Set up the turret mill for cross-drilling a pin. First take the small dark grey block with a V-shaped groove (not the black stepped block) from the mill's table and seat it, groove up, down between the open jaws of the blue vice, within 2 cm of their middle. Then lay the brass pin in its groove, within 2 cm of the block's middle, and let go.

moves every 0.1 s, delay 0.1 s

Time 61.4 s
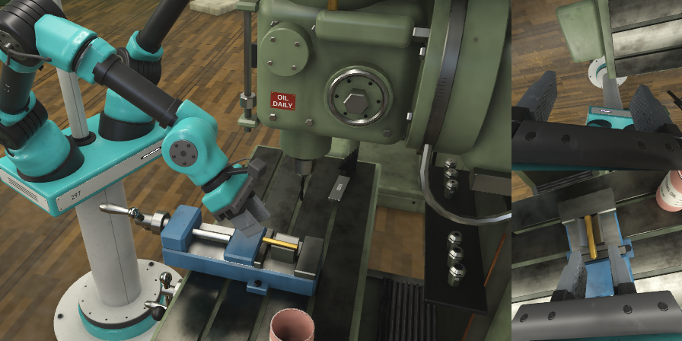C535 R498651427563574476464500407031 L540624542500600499438499422094

R479487497500502500500
R491494499
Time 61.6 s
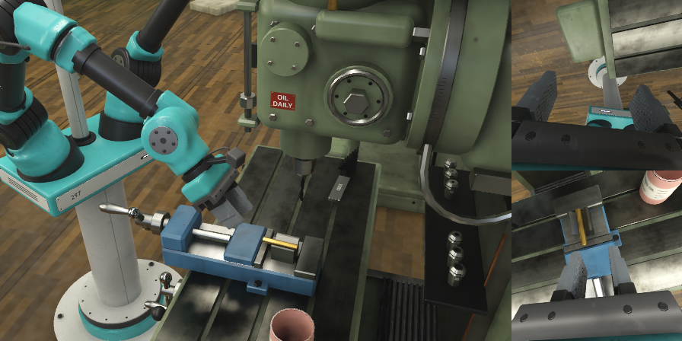C535 R491646426563573474461500408031 L540624542500600499438499422094

hold
hold
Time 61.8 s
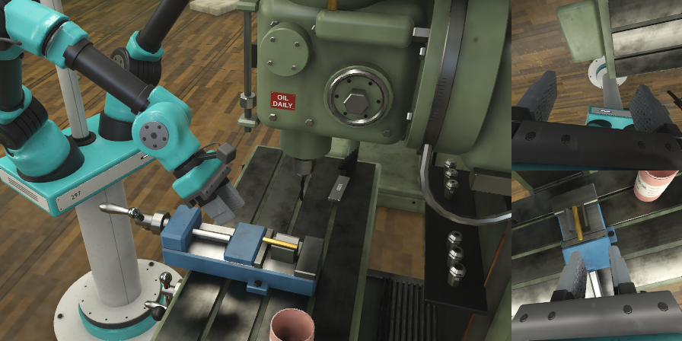C535 R489644426562573473460500408031 L540624542500600499438499422094

hold
hold
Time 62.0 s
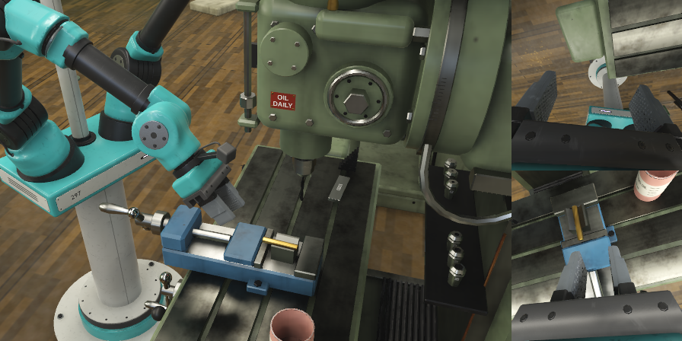C535 R489644426562574473460500408031 L540624542500600499438499422094

hold
hold
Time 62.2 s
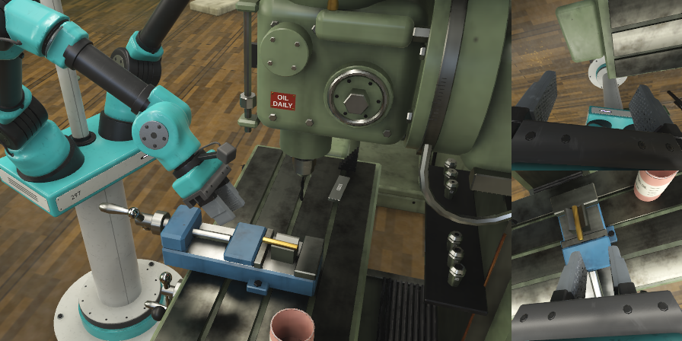C535 R489644426562574473460500408031 L540624542500600499438500422094

hold
hold
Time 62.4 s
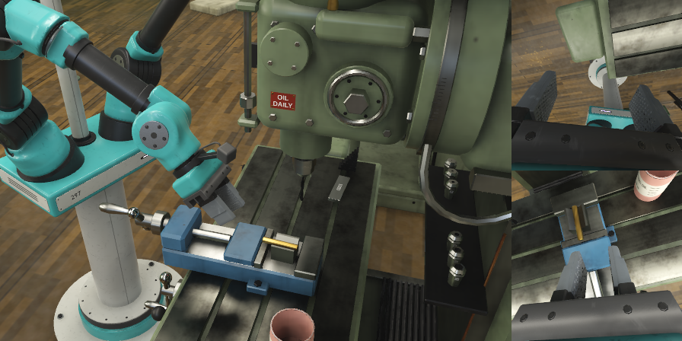C535 R489644426562574473461500408031 L540624542500600499438500422094

hold
hold
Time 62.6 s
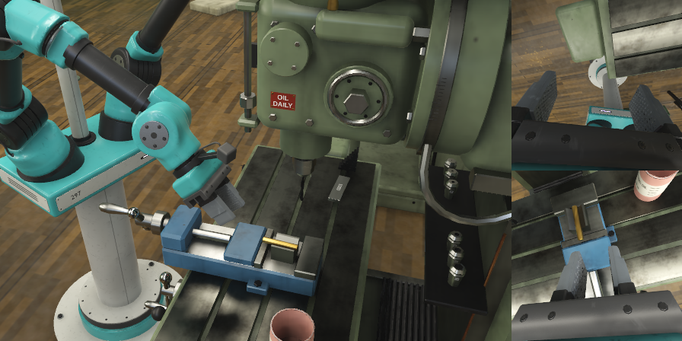C535 R489644426562574473461500408031 L540624542500600499438500422094

done
